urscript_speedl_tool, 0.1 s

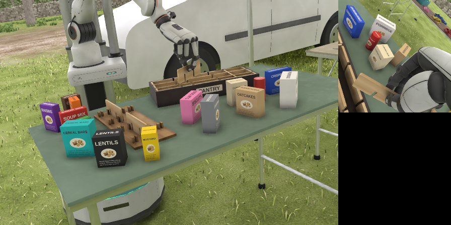R 42 326 1416, 3 100 -1, 77 -3 -63, 0, tips 21 55 176, 34 76 178, 9 78 177, -14 60 79, -31 60 72. Base. Camera 491, -4 34 94, 99 12 0

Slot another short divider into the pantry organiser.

speedl(in_tool([0.085, 0.007, 0.007, 0.00, 0.06, -0.43]), a=5)
rq_move(255)
set_thumb([0.000, 0.000, 0.000])
set_index([0.000, 0.000, 0.000])
set_middle([0.000, 0.000, 0.000])
set_ring([0.000, 0.000, 0.000])
set_little([0.000, 0.000, 0.000])
set_base([0.000, 0.000, 0.00])
